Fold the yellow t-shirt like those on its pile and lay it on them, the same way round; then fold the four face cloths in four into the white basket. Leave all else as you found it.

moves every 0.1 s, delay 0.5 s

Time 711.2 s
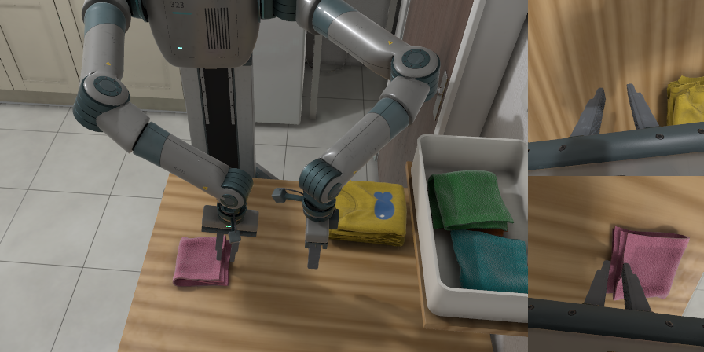C547 R478785447487599500401487503028e415682477 L531764432500600500508500600040e585678496

R459476507500500483500e419494507
R449481509500500482500e412497513
R458487508500500487500e432500513
hold
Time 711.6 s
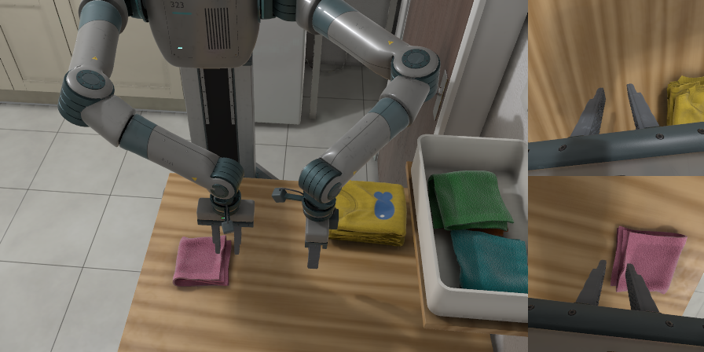C547 R478777447497600500400497503036e407676476 L531764432500600500508500600040e584678496

hold
hold
R500499501
R499499501
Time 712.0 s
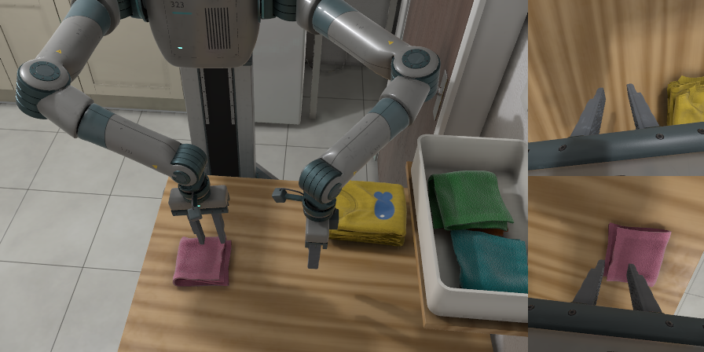C547 R468769449515599499401515503041e383672478 L531764432500600500508500600040e585678496

R489499503499500497503 L491499503
R473501505497501492500 L479499507
R457502507496501487503 L466500510500500500503
R448503509495502485500e425515532 L457500512
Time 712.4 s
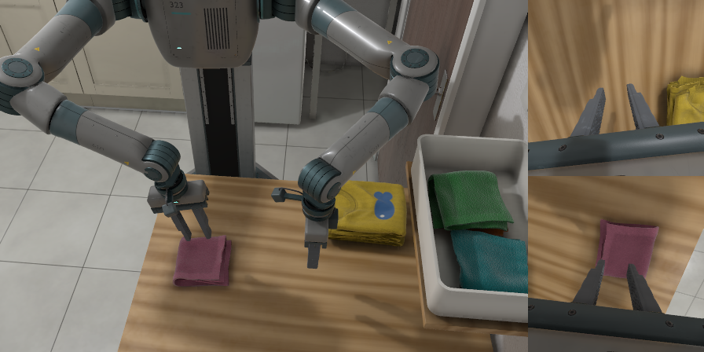C547 R462767450521598499402521503041e373672480 L531764432500600500508500600040e585678496

R447504510495502484504 L454501513
R450505511494502484500 L453502514e474501484
R453506511494502484503 L451503514e471500483
R455507511494502484500 L448505514
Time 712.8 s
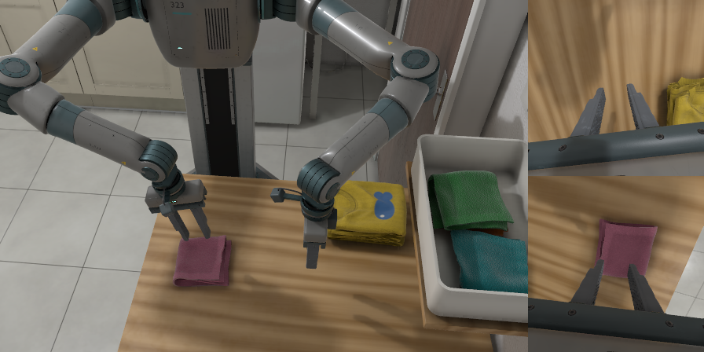C547 R459767450523597498403523503044e369673481 L529764432500600500508500600040e584678495

R456509511495503484503 L444508515
R457510511495503485500 L441511515
R459511512495503485503 L439515515
R461512512495503485500 L439518515e453514482
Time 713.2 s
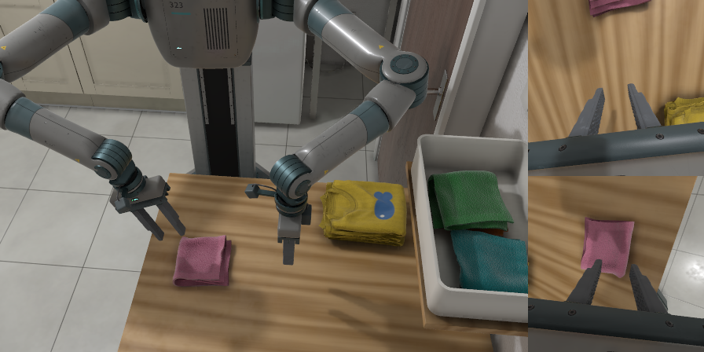C547 R443769453540591493408540503051e344678492 L515765436500600500508500600043e578679491

R464514512495504485503 L442519514e453515484
R467516511495504485500 L446520513e456514487
R471518510496504485500 L452522512e460516490
R474519509496504486500 L458522511
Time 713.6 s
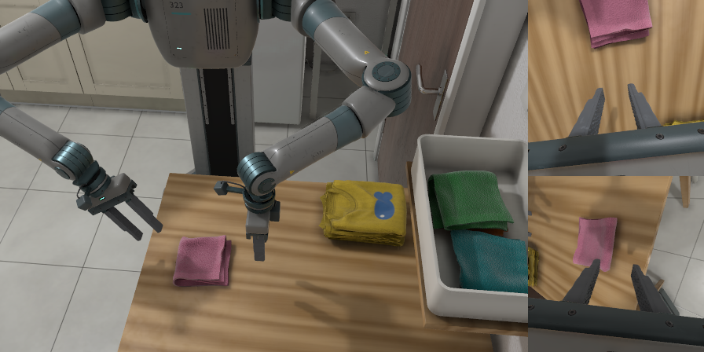C547 R428772456555582486417556503057e324686508 L497767440500600500508500600043e567680485

R478521510496504487500 L464524509
R481524510496504488500 L470526508
R486522509496503490500 L478522506
R492514506 L487514505
